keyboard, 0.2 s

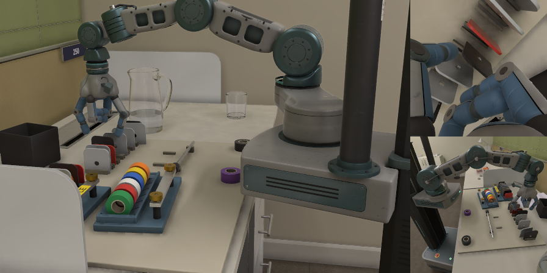R -290 381 1350, 0 100 0, -95 0 32, 79, tips 0 -49 158, -17 0 123, 0 49 157, 22 0 94. Base. Camera 480, 0 29 96, 100 1 0

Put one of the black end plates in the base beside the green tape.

> f17 s1
